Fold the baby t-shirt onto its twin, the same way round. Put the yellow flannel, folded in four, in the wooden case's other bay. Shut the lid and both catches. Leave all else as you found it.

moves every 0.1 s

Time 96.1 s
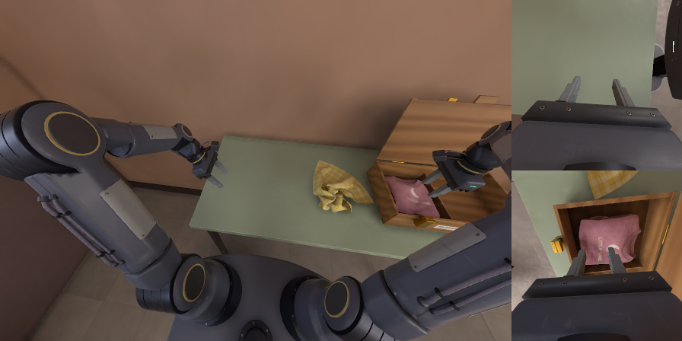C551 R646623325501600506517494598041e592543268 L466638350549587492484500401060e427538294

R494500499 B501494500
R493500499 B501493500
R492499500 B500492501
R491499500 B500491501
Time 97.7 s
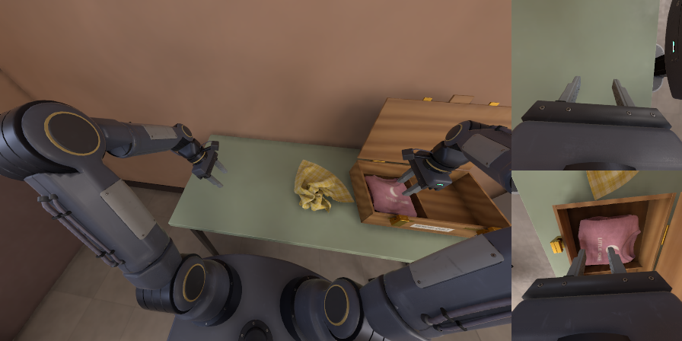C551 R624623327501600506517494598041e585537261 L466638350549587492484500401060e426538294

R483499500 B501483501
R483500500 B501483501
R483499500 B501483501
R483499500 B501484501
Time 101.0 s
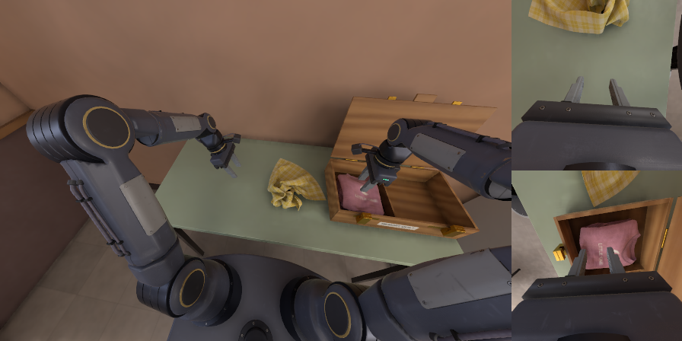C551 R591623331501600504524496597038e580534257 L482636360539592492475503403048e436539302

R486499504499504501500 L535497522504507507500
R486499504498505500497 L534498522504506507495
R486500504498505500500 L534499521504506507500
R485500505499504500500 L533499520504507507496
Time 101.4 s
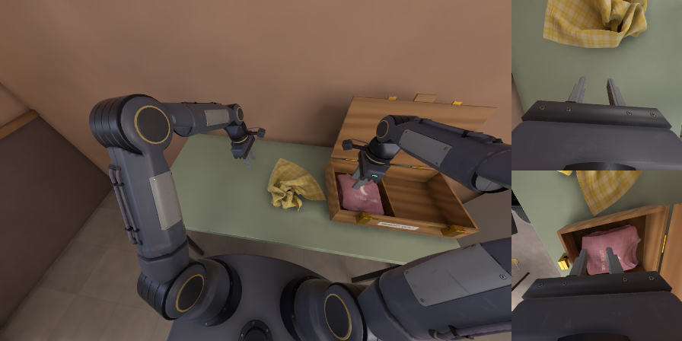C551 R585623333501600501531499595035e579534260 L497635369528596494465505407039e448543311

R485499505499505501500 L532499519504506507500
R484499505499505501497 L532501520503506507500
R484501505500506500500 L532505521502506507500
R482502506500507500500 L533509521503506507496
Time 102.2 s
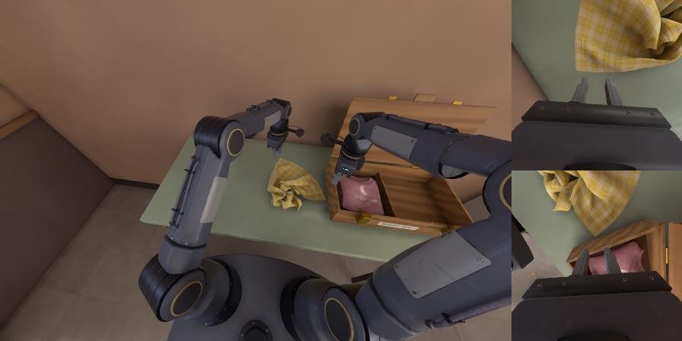C551 R571625339500600500547500588029e575535268 L525642386507600498448502414031e480565325

R484504505501507500500 L514518510502504505500
R486504504501506500500 L508518506502503503500
R488504503500506500500 L505517504
R489504502500506500497 L504517503500501500500
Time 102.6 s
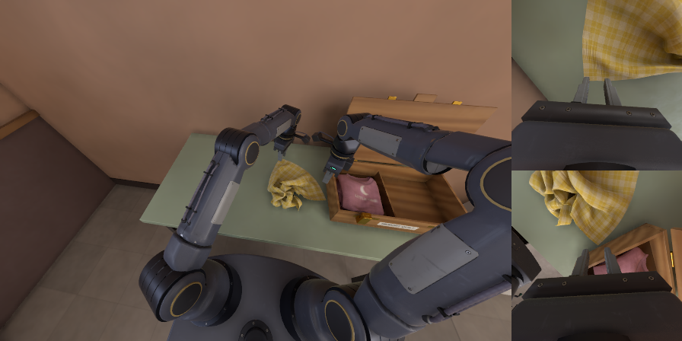C551 R564628342500600500557500582029e573535271 L531652390499600500443500418027e487575328

R492504502500505500500 L501515501
R495503501500504500500 L500510500
R497500500 L499504500
L499501499
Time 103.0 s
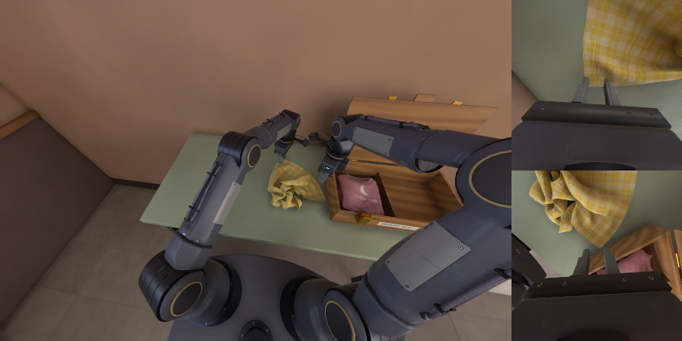C551 R562629343500600500562500578026e572535273 L532657390500600500443499418027e488578329

hold
hold
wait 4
L498499500
hold
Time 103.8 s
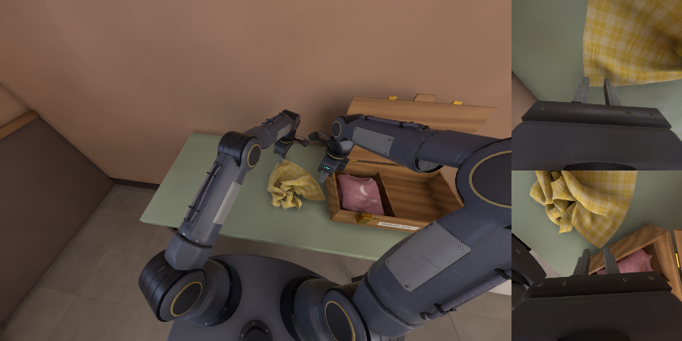C551 R562629343500600500562500579026e572535273 L532657390500600500443500418027e488578329

hold
hold
L499501499
L499504500
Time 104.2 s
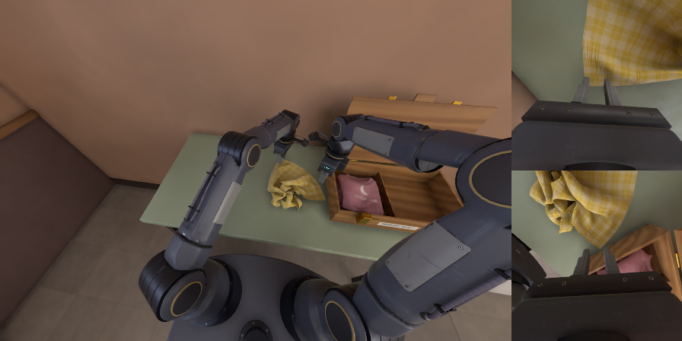C551 R562629343500600500562500579026e572535273 L531657391500600500443500418027e487578329

L499506500
L500507501501501499500
L500506500
L499504499
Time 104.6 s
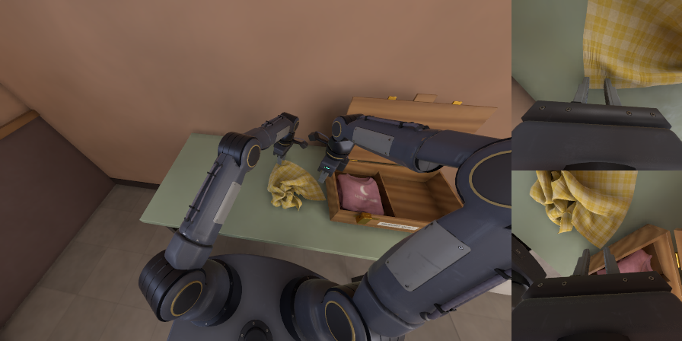C551 R562629343500600500562500579026e572535273 L532660391500600501442501419027e487579330

L499504499500500500497
L499504499500500500496
L499503499500500500508
hold
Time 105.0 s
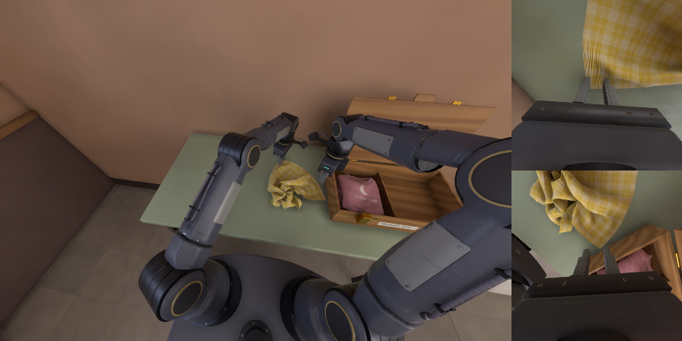C551 R562629343500600500562500579026e572535273 L532660391500600500442500419024e487579330

hold
hold
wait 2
L499503499500500500494
L499503498
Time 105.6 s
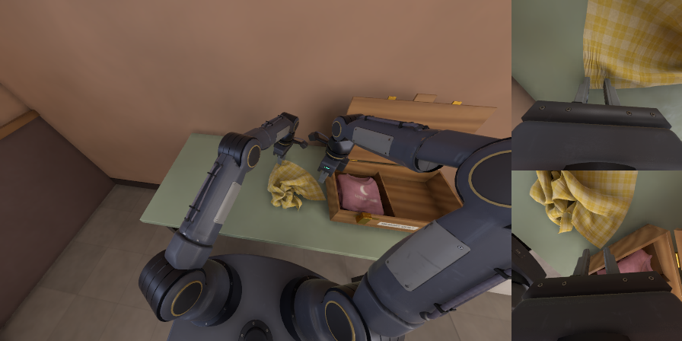C551 R562629343500600500562500579026e572535273 L532660391500600500442501419024e487579330

L498503497500500500490
hold
L498502497500500500494
hold
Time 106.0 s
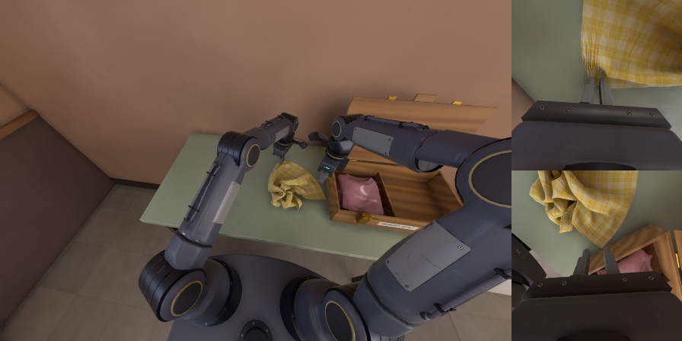C551 R562629343500600500562500579026e572535273 L531660391501600500442501418009e487578330

L498503497500500500497
hold
L498502497500500500495
hold
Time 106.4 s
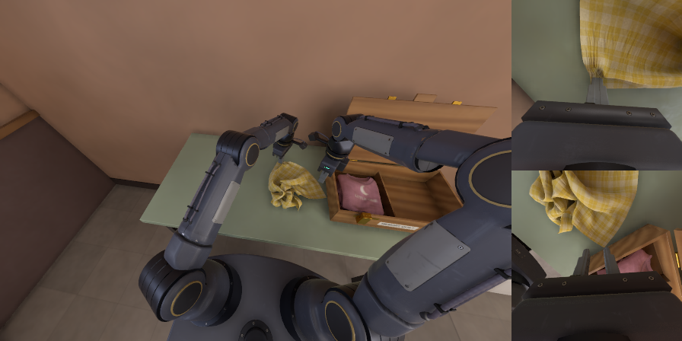C551 R562629343500600500562500579026e572535273 L531660390501600501442501418000e487577329

L498502497
hold
L499503498
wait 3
L499498499
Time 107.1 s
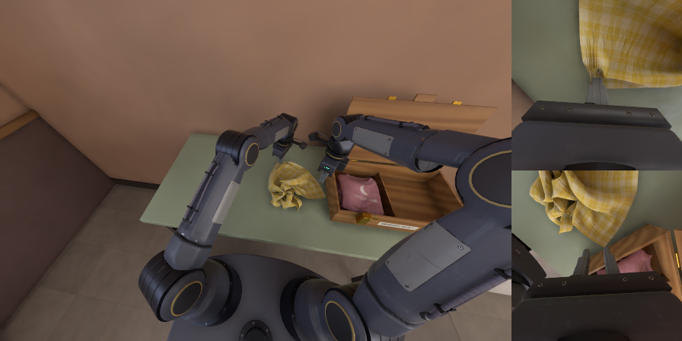C551 R562629343500600500562500579026e572535273 L531660390501600501442501418000e486577329

L498495498
L497491499499501501500
L495487500
L490486503500502500500
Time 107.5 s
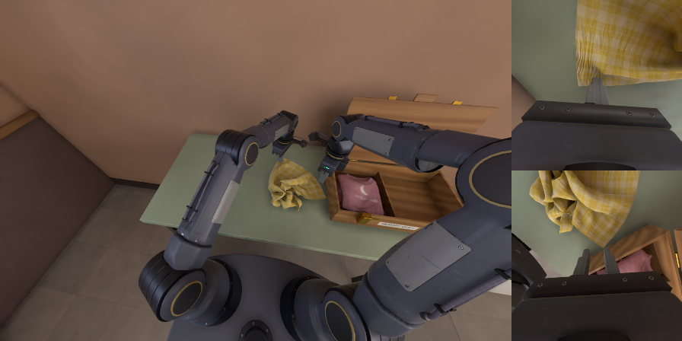C551 R562629343500600500562500579026e572535273 L530657390500600500441499419000e486576329

L484487504500503500500
L476489506500503500500
L471490508500502500500
L468491508500502500500
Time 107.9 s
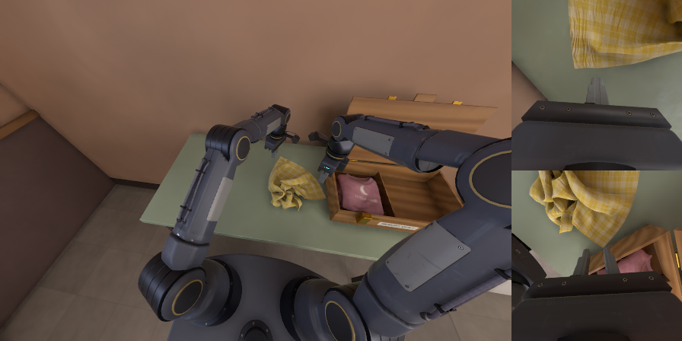C551 R562629343500600500562500579026e572535273 L520652393500600500438499421000e480572330

L470493505500503500500
L470494504500503500500
L471495504500502500500
L471496504500502500500
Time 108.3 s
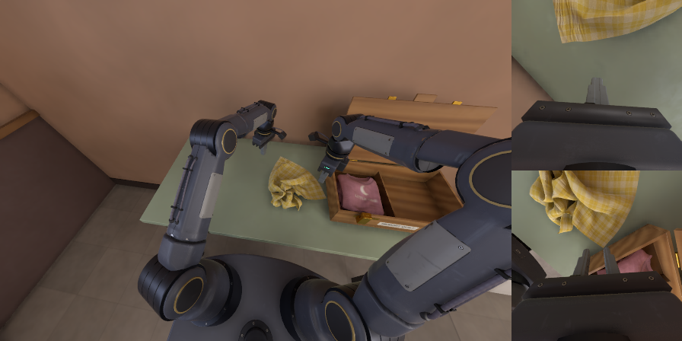C551 R562629343500600500562500579026e572535273 L507649396500600500435499424000e472568330

L472497503500502500500
L477497502500502500500
L483498502
L492499501
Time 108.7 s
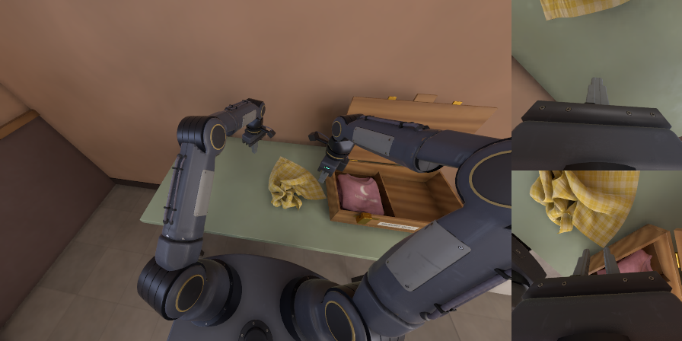C551 R562629343500600500562500579026e572535273 L498649398500600499433499426000e466566330

hold
hold
hold
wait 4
L509499497500500500510
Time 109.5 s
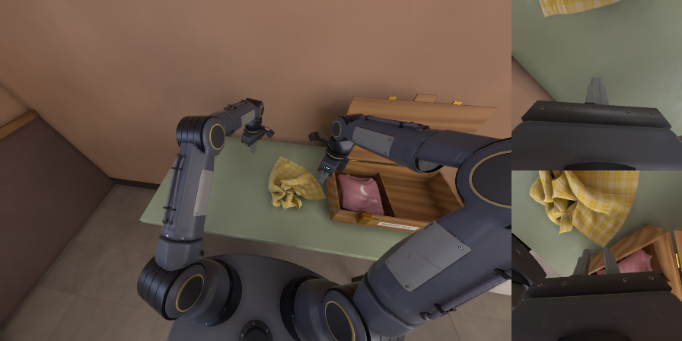C551 R562629343500600500562500579026e572535273 L497649398500600499433499426000e466566330

L520498496500499500521
L531498494501497500500
L536498493501497500535
L537498493500497500500
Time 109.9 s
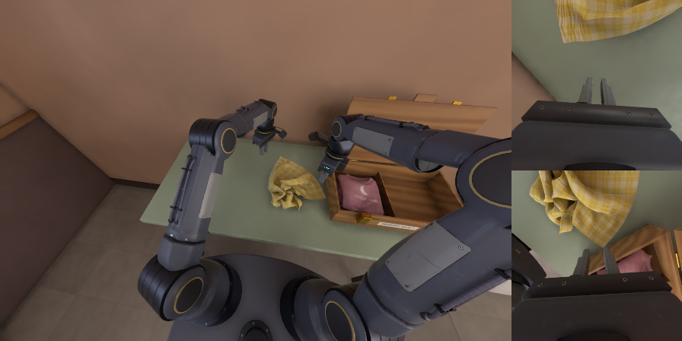C551 R562629343500600500562500579026e572535273 L511648395500600500436500423022e472568330

L534499493500496500527
L532501494501496500500
L529504494500497500500
L525509495500497500500
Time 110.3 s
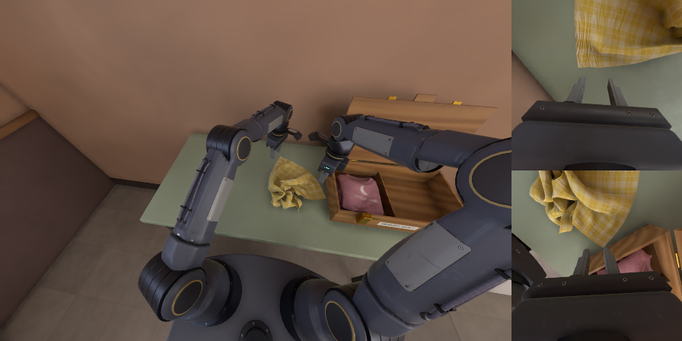C551 R562629343500600500562500579026e572535273 L525650393499600500440499420042e481573329

L521514496
L514516497500498499500
L508515497
L503511498
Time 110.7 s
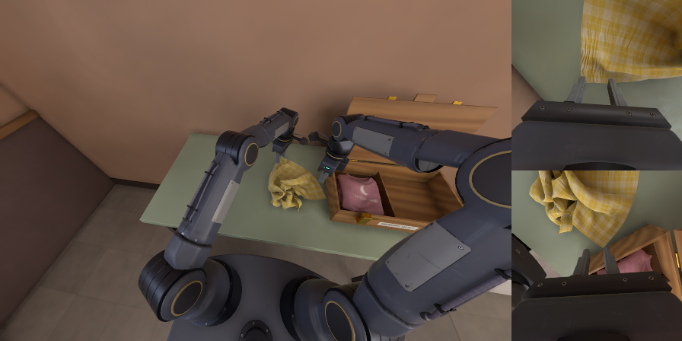C551 R562629343500600500562500579026e572535273 L530656392500600500442500418042e486578330

L501508499
L500504499
hold
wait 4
L498499500
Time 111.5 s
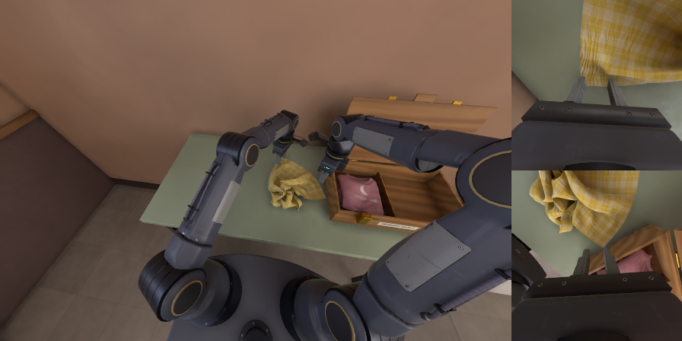C551 R562629343500600500562500579026e572535273 L531658392500600500442500419042e486579330

hold
hold
hold
L500501499
L501504499
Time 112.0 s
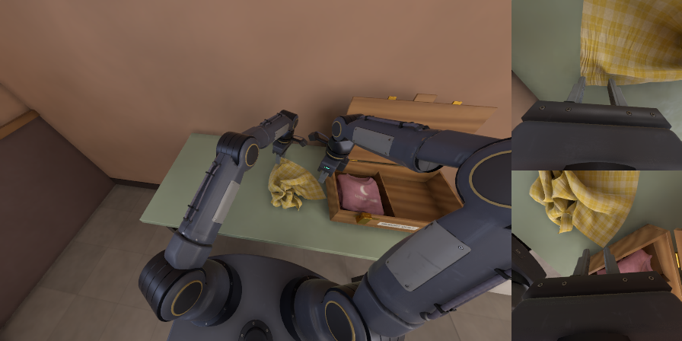C551 R562629343500600500562500579026e572535273 L530658392500600500442500419042e486579330

L501506499
L500505499501500500500
L500503499
L500503499
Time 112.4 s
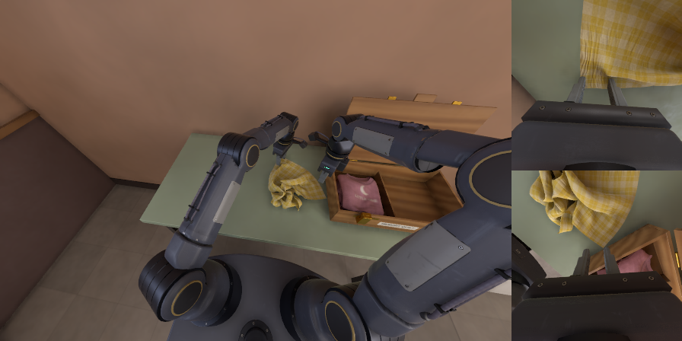C551 R562629343500600500562500579026e572535273 L531660392500600501442501419042e487580330

hold
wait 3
L499503499500500500497
L499503498
L498502498500500500490
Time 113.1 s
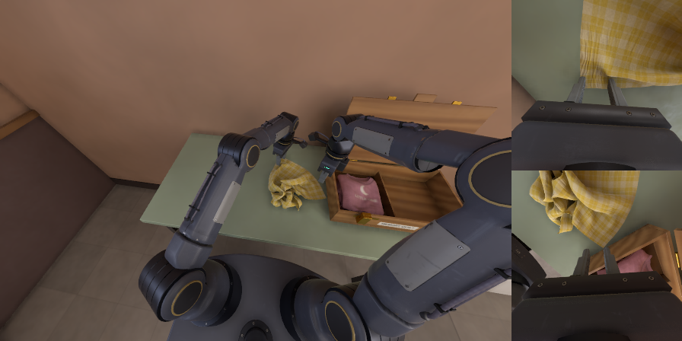C551 R562629343500600500562500579026e572535273 L531660392500600500442500419042e487580330

L498502497500500500490
hold
L498503497500500500497
L498503497500500500492
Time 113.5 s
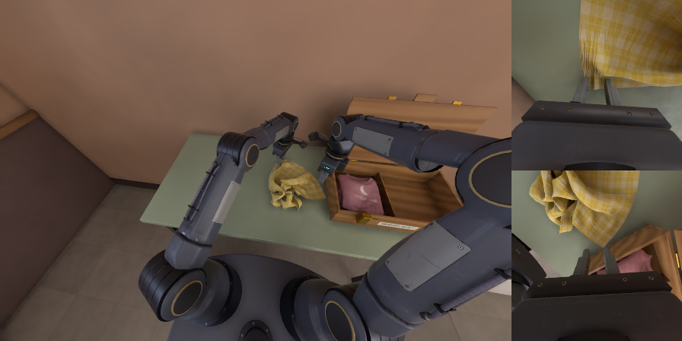C551 R562629343500600500562500579026e572535273 L531660392500600501442500418029e486579330

L498502497
L498502497500500500497
hold
L499503498500500500495
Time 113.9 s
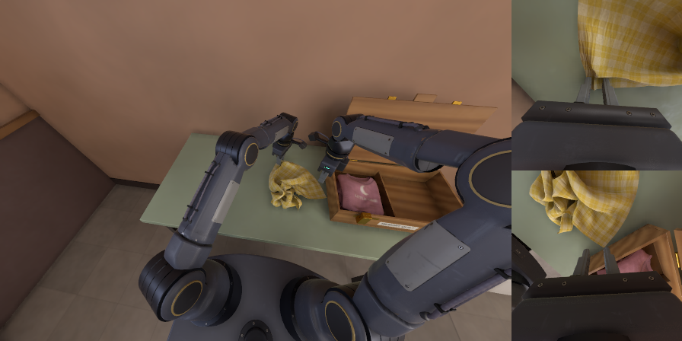C551 R562629343500600500562500579026e572535273 L530660391500600501442500418021e486578330

L498503497
L498502497500500500496
L498502497
L498503497500500500496
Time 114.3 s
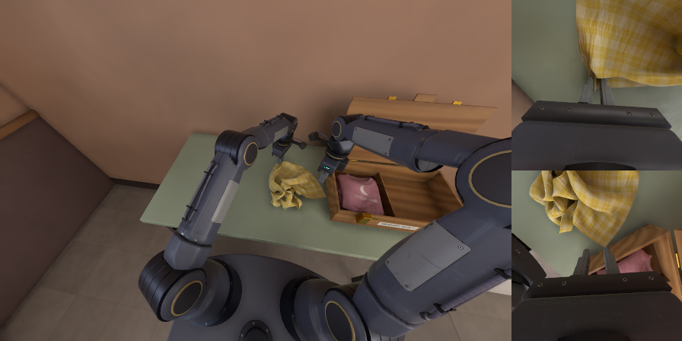C551 R562629343500600500562500579026e572535273 L530660391500600501442501418012e486577330

hold
L498502497500500500497
L498503497
L498503497
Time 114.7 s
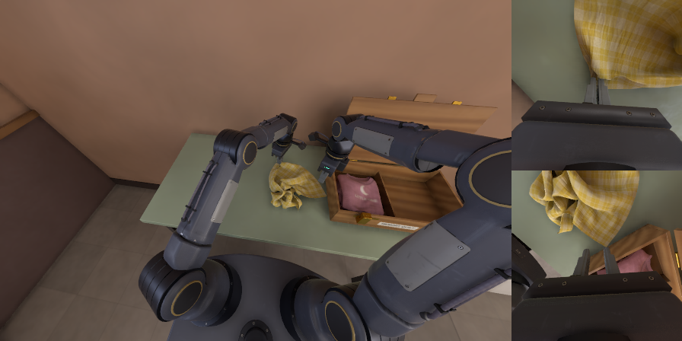C551 R562629343500600500562500579026e572535273 L530660390500600501442501418002e485576329

L498502497
L498502497
hold
L498503498
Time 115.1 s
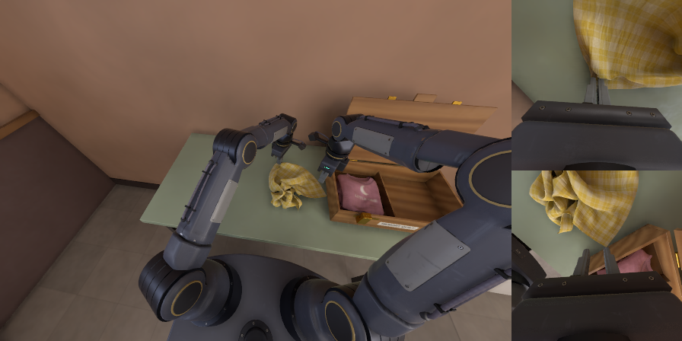C551 R562629343500600500562500579026e572535273 L529660390500600501442501418002e485576329

hold
hold
L498503498499500501500
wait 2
L499498499
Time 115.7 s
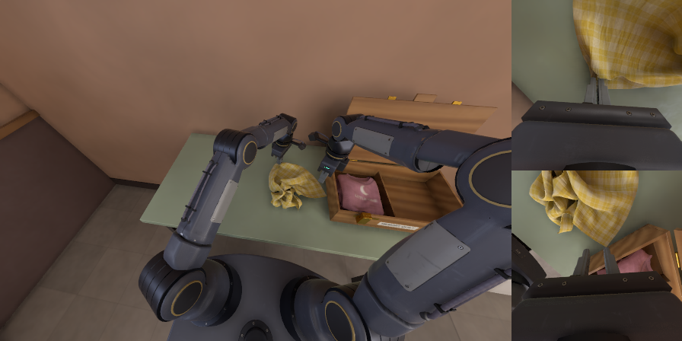C551 R562629343500600500562500579026e572535273 L529660390500600500442500418002e485576329

L498496499500501500500
L497492500
L495488500500501500500
L490486502500502500500
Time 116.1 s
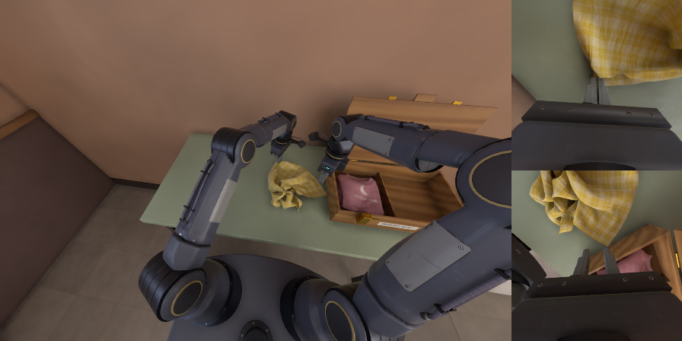C551 R562629343500600500562500579026e572535273 L528656390500600500441500419002e484574329

L484486504500503500500
L476488506500503500500
L470490506500503500500
L468491506500503500500
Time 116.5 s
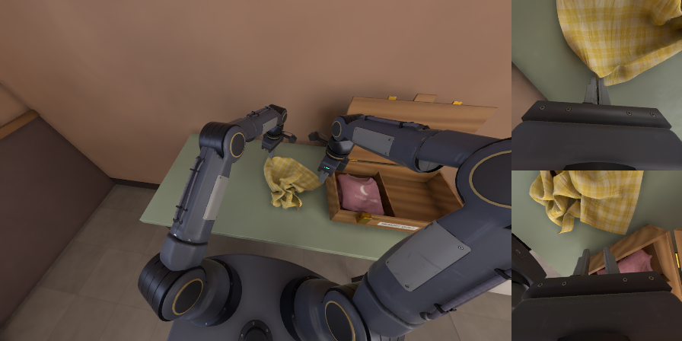C551 R562629343500600500562500579026e572535273 L517652393500600500437500422002e478570329

L470494505500503500500
L471496504
L471497504500502500500
L471498504500502500500
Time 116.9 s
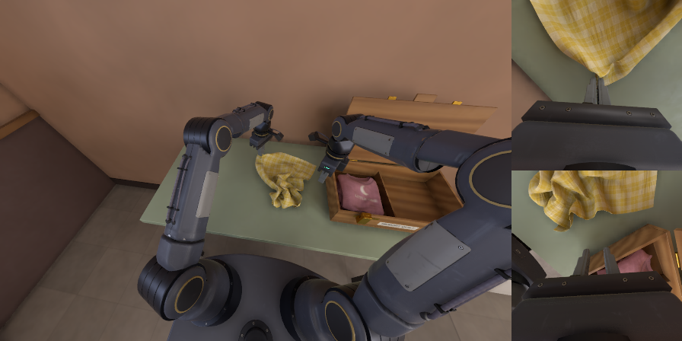C551 R562629343500600500562500579026e572535273 L504650395500600500435500424002e470566330

L472498503500502500500
L476498503500502500500
L483499502
L490499500
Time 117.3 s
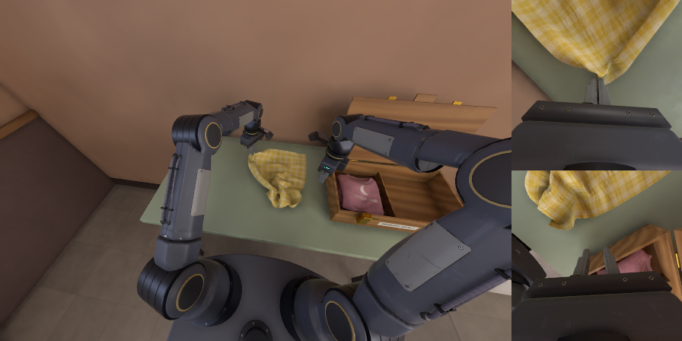C551 R562629343500600500562500579026e572535273 L495650397500600500433500426002e464565330

L497499499
hold
hold
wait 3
R498500508500498500503
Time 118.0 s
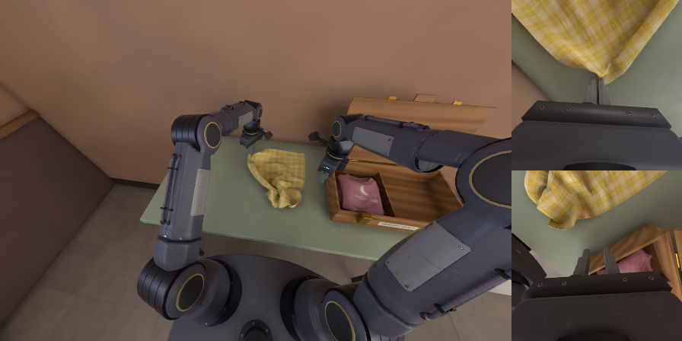C551 R562629343500600500562500579026e572535273 L495650397500600500433500426002e463565330

R495501518500495500506
R493504528500492500500
R492505534500491500509
R492506536500490500500
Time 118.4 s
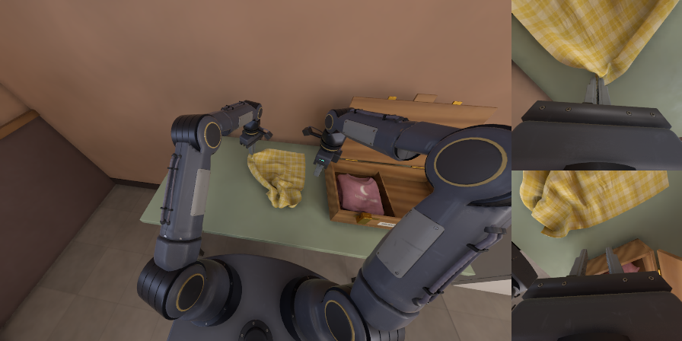C551 R560630354500600500553500585035e570540283 L495650397500600500433500426002e463565330

R493507535500489500504
R495508533501489500500
R496509532501490500500
R497510532500491500500
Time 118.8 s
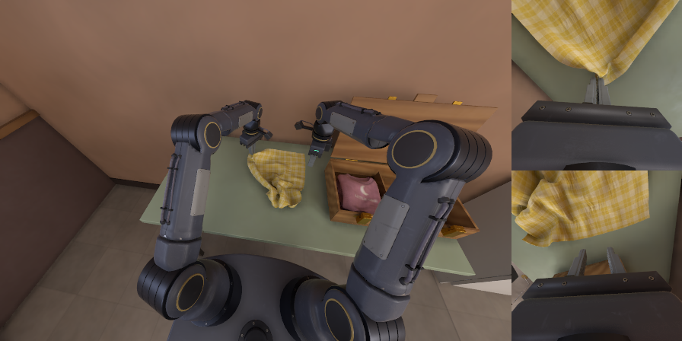C551 R557634369500600500539500592039e568548296 L495650397500600500433500426002e463565330

R499511531500492500503
R500514531501493500500
R500515530501494500500
R500517528501495500500
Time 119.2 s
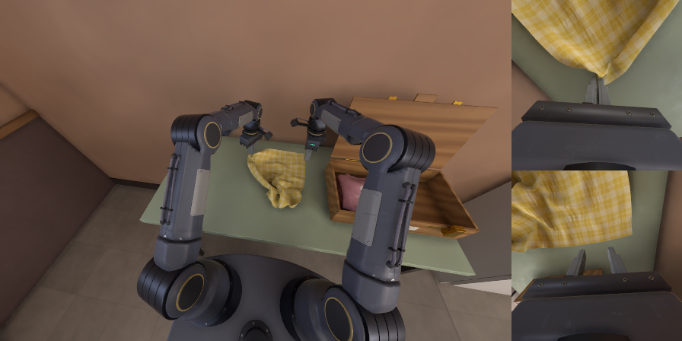C551 R557640383500600499528501596042e566560308 L495650397500600500433500426002e463564330

R501519526501495500500
R501518521500494500500
R501517516500494500503
R501516511
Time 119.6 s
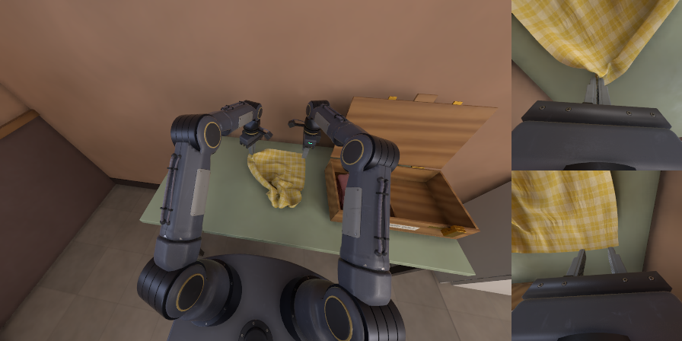C551 R558648393500600499520501598042e564572317 L495650397500600500433500426002e463564330

R501516507501499500500
R501515505501499500500
R500514503
R500511501
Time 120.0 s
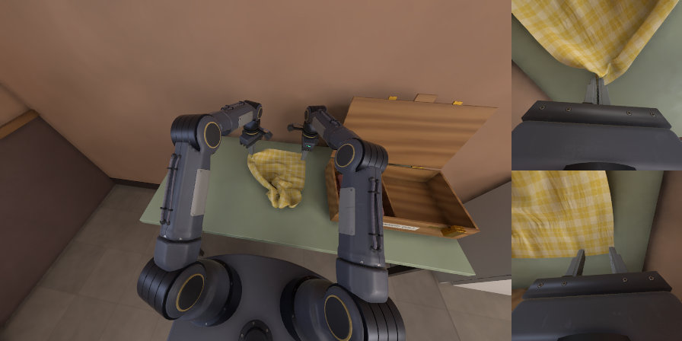C551 R559655396500600500518501598045e563578320 L495650397500600500433500426002e463564330

R500508500500499500500
R500504500
hold
hold
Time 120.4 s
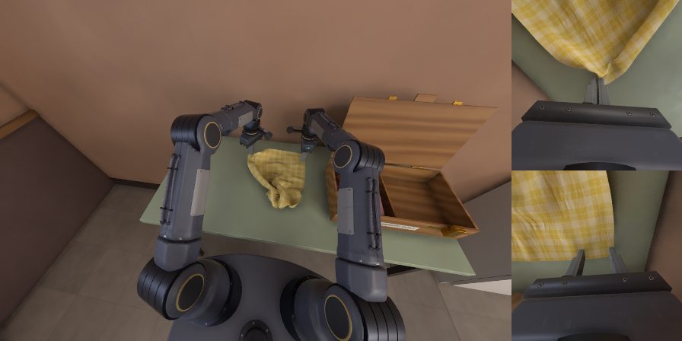C551 R559658396500600499517501598045e563580321 L495650397500600500433500426002e463564330

hold
R501500499
R502504501501501499500
R502506501
R500504500
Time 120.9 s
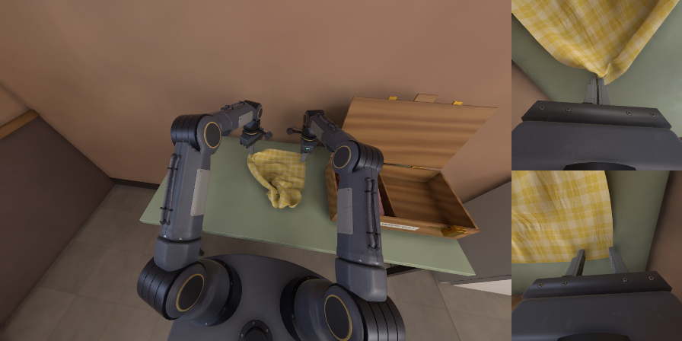C551 R559660397501600500518500598045e563580321 L495650397500600500433500426002e463564330

R500502499
R500503499500500500497
R500503499500500500509
hold
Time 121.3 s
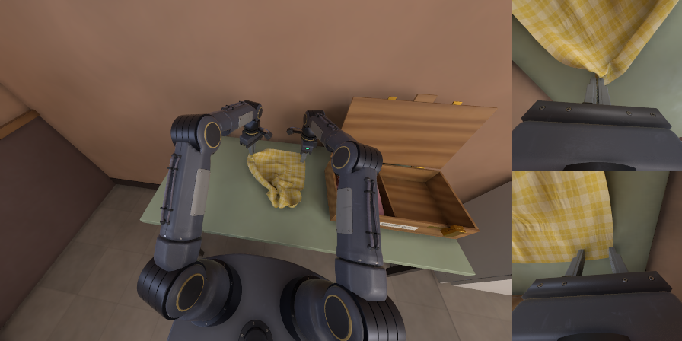C551 R559660397500600500518500598045e563581321 L495650397500600500433500426002e463565330

hold
hold
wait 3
R500503498500500500494
R499502497
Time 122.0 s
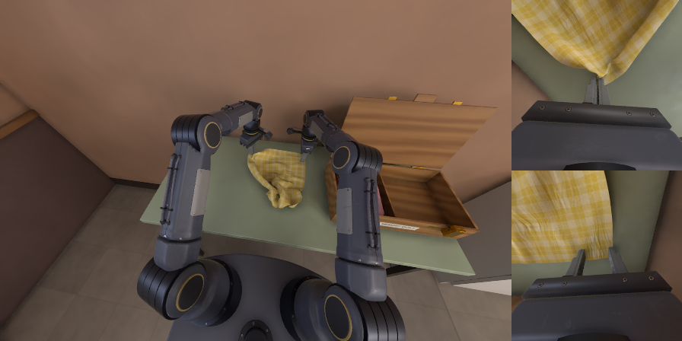C551 R559660397500600500518500598043e563581321 L495650397500600500433500426002e463565330

R499502497500500500490
R499503496500500500490
R500502496500500500490
R500502497500500500496
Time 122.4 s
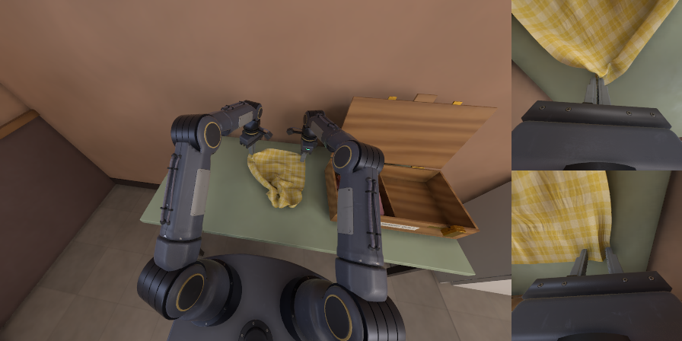C551 R559660397500600500518500598033e563580321 L495650397500600500433500426002e463565330

R500503497500500500490
R500503496500500500490
hold
R500502497500499500497
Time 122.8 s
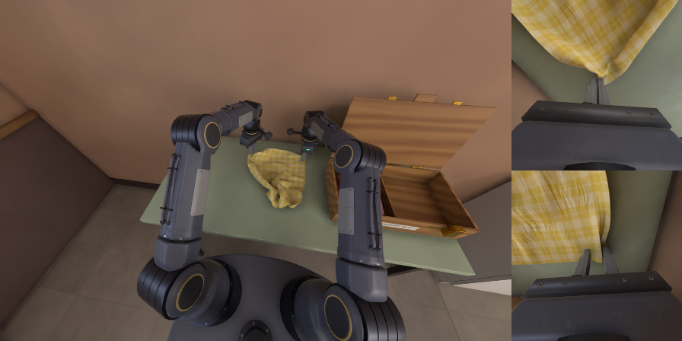C551 R559660396500600500519500598023e564579320 L495650397500600500433500426002e463565330

R499503496500499500492
hold
R500502497500500500497
hold
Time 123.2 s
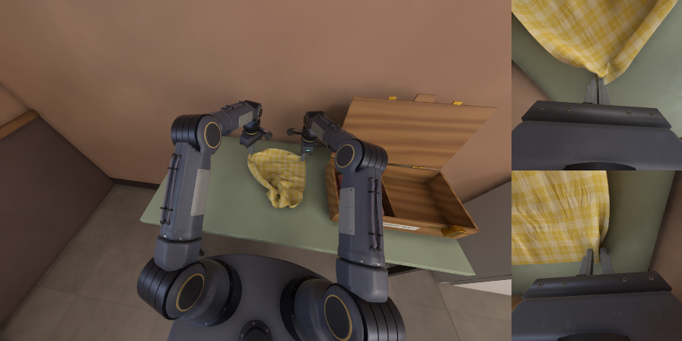C551 R559660395500600501518499598012e564578320 L495650397500600500433500426002e463565330

R500503497500500500496
R499503496
R499502496500500500496
hold
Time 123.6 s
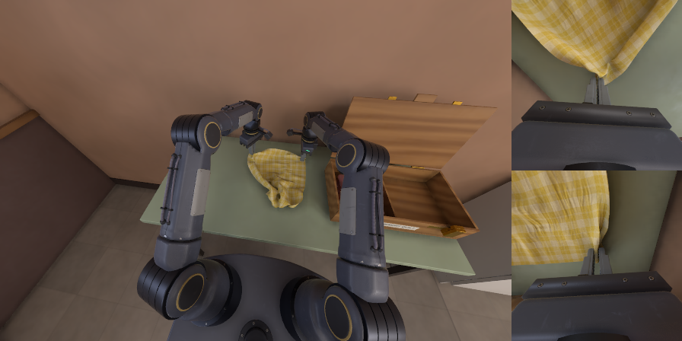C551 R559660395500600501518499598008e564577319 L495650397500600500433500426002e463565330

R500503497
R500503496
hold
hold
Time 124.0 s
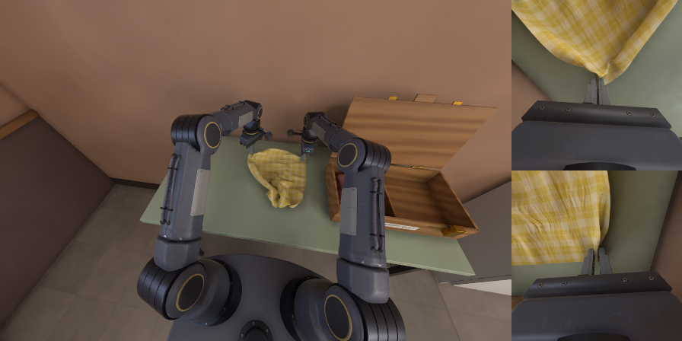C551 R559660394500600501518499598008e564577319 L495650397500600500433500426002e463565330

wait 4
R499501497 L499499499500499500500
R499498497 L499497499500497500500
R499493497499500500500 L498495499500494500500
R499488496 L498492499500492500500
